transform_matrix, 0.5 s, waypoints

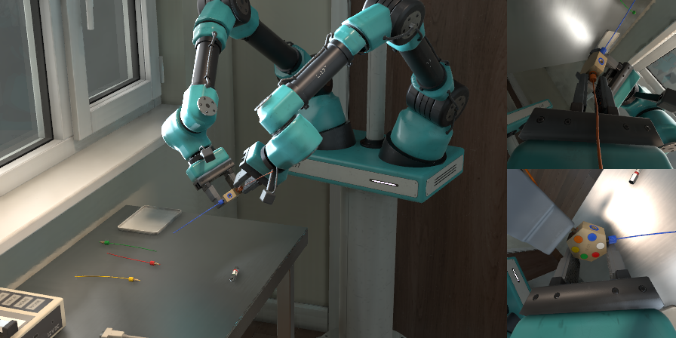R 686 -9 898, -2 64 -77, 87 -37 -33, 44. L 686 37 941, 1 -76 -65, 51 -56 66, 15. Camera 2128 1088 1611, -77 -55 -34, -57 82 -2
right matrix: 0.494 0.869 -0.023 0.686 0.676 -0.367 0.639 -0.009 0.547 -0.331 -0.769 0.898; gripper: 0.044
left matrix: 0.860 0.510 0.013 0.686 0.340 -0.555 -0.759 0.037 -0.380 0.657 -0.651 0.941; gripper: 0.015

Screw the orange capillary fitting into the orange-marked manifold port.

right matrix: 0.493 0.870 -0.023 0.686 0.676 -0.366 0.640 -0.009 0.548 -0.331 -0.768 0.898; gripper: 0.034
left matrix: 0.026 1.000 0.011 0.698 0.650 -0.008 -0.760 0.032 -0.760 0.027 -0.650 0.947
